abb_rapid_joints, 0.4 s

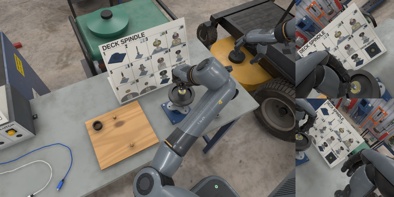R joints 31 107 -20 122 -87 57 -152, 479 -248 285, 1 0 -100, 98 18 1, 44, tips 17 17 123, 26 77 125, 6 77 125, -13 40 67. L joints 53 30 -50 114 29 -98 65, 557 -14 211, 1 1 -100, -100 10 0, 3, tips 17 -37 122, 24 -54 123, 6 -60 124, -14 -43 56. Torso joints 728. Base. Camera 280 351 822, 43 -30 -85, -59 -81 -1
T_ROB_R: MoveAbsJ [31.2,106.5,-19.7,121.6,-86.9,56.9,-151.7], vmax, fine, tool0;
T_ROB_R: g_MoveTo 43.7;
T_ROB_R: Set_thumb [16.9,16.7,123.1];
T_ROB_R: Set_index [26.3,76.9,124.8];
T_ROB_R: Set_middle [5.6,76.7,124.6];
T_ROB_R: Set_ring [-13.1,40.3,66.7];
T_ROB_L: MoveAbsJ [53.0,29.6,-50.3,114.2,29.3,-98.5,65.4], vmax, fine, tool0;
T_ROB_L: g_MoveTo 3.4;
T_ROB_L: Set_thumb [17.0,-37.0,122.3];
T_ROB_L: Set_index [24.2,-54.1,123.2];
T_ROB_L: Set_middle [5.6,-59.6,124.1];
T_ROB_L: Set_ring [-13.5,-42.6,56.4];
Set_torso [727.7];
Set_base [0.0,0.0,0.0];

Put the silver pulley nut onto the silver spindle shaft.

T_ROB_R: MoveAbsJ [31.1,106.7,-19.7,121.6,-86.8,56.7,-151.8], vmax, fine, tool0;
T_ROB_R: g_MoveTo 43.4;
T_ROB_R: Set_thumb [17.0,16.6,123.1];
T_ROB_R: Set_index [26.2,76.2,124.9];
T_ROB_R: Set_middle [5.6,76.6,124.6];
T_ROB_R: Set_ring [-13.3,40.4,66.2];
T_ROB_L: MoveAbsJ [53.1,28.9,-50.9,114.1,28.8,-98.8,66.0], vmax, fine, tool0;
T_ROB_L: g_MoveTo 0.0;
T_ROB_L: Set_thumb [17.4,-43.0,120.4];
T_ROB_L: Set_index [24.2,-53.8,123.1];
T_ROB_L: Set_middle [5.6,-55.9,122.6];
T_ROB_L: Set_ring [-13.4,-42.7,56.3];
